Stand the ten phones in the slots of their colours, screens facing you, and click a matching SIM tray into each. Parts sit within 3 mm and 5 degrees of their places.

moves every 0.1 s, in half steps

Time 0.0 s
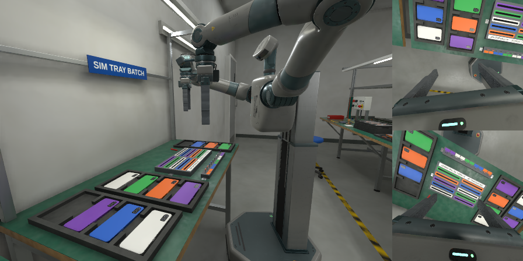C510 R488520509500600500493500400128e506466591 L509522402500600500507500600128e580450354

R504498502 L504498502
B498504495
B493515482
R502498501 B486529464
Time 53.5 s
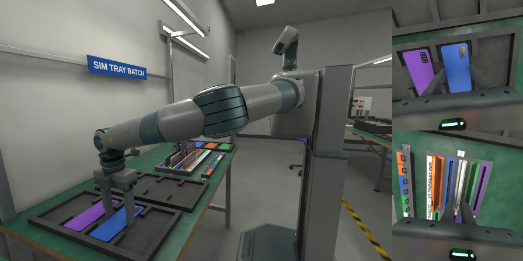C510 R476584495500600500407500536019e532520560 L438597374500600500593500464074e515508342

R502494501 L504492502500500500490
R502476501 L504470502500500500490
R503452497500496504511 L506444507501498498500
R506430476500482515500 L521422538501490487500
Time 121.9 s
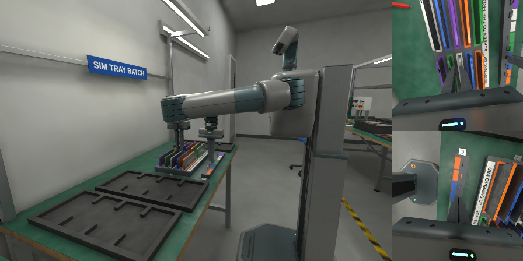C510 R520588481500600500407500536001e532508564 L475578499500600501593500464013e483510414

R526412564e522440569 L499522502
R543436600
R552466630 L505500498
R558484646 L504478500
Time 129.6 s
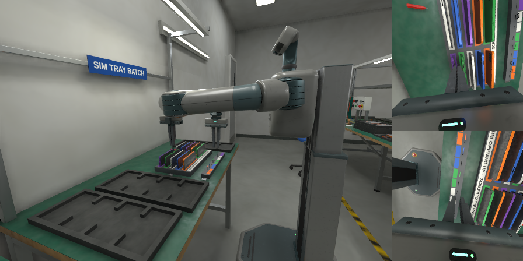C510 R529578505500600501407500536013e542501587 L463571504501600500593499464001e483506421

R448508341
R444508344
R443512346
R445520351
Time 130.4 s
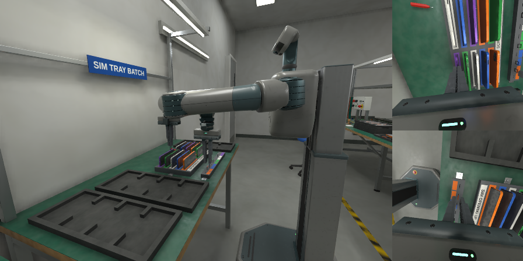C510 R514586464501600501407501536013e528508546 L461572505500600500593500464001e483506423

hold
hold
R502500501
hold
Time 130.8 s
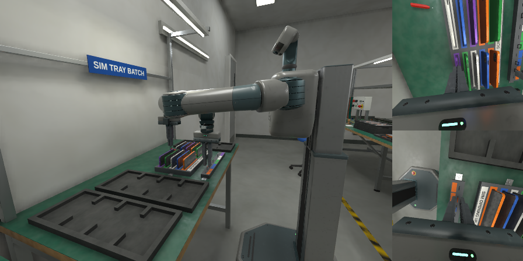C510 R514588463500600500407500536013e528510546 L461572505500600500593500464001e483507423

hold
hold
R503498503 L503498503
R502498505 L505498504
hold
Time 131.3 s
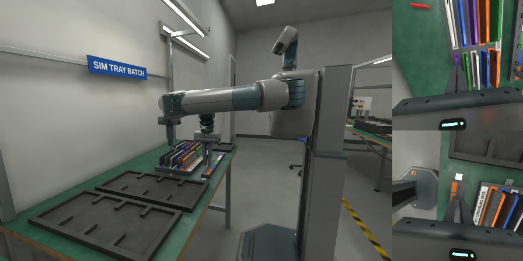C510 R514588464500600500407500536013e528510546 L461572505500600500593500464001e483507423

R503498503
hold
hold
R502500501
R502504501 L503502499
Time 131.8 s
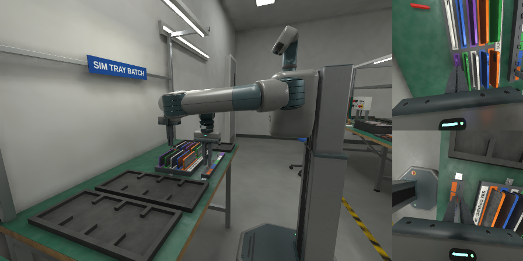C510 R514588464500600500407500536013e528510547 L461572505500600500593500464001e483507423

R502508501 L502506496
R504510502 L500508496
R504512502 L500510496
R504512502 L501510498
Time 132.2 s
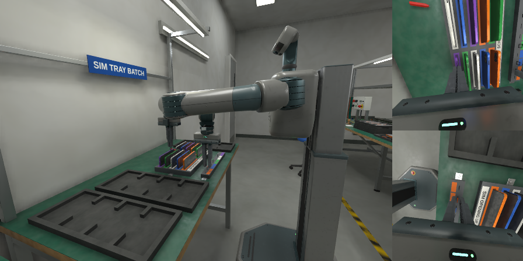C510 R514590464500600500407500536013e528511547 L461573504500600500593500464001e483507423

R502510501 L502512501
R502508501 L504512502
R502506501 L504514502
L504514502
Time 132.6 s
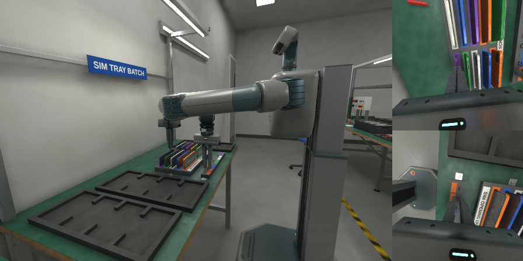C510 R514592464500600500407500536013e528512546 L461576504500600500593500464001e483509422

L504510502
hold
hold
hold
R502498501500500500486 L502498501500500500512
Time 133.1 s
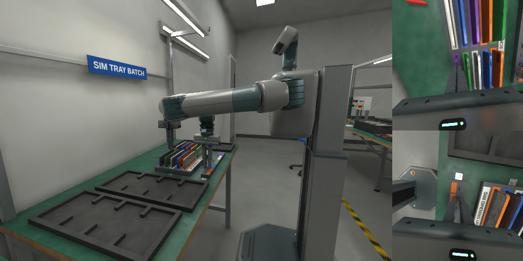C510 R514592464500600500407500536013e528512546 L461577505500600500593500464001e483510422

hold
hold
hold
R504496502 L502498501
R504476502 L490500507
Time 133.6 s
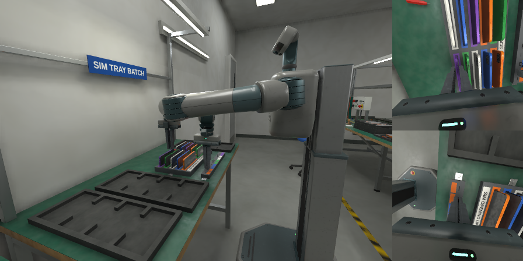C510 R514592464500600500407500536001e528512546 L461577505500600500593500464013e483510423

R503452503 L477504512
R509422519 L480512511
R519406541 L491522505
R534420581 L502520501
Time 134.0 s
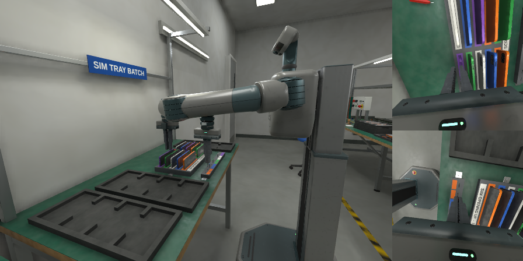C510 R514582466500600500407500536001e528506549 L458579506500600500593500464013e483511425

R548448613500500500500 L504510500
R557476639 L507490499
R559490648e551486647 L511468496e499498502
R560494651 L542460479e497478466
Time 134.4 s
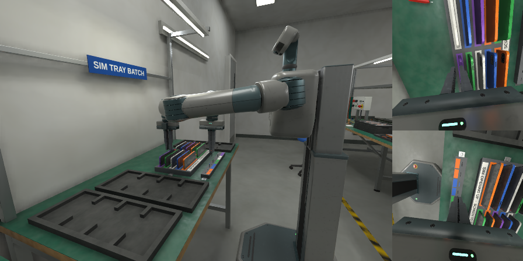C510 R521576482499600500407499536001e534502569 L458579506500600500593500464013e483511425

R562494652 L581466455
R562494652 L618488432
R555492653 L636504420
R529488653 L644514417
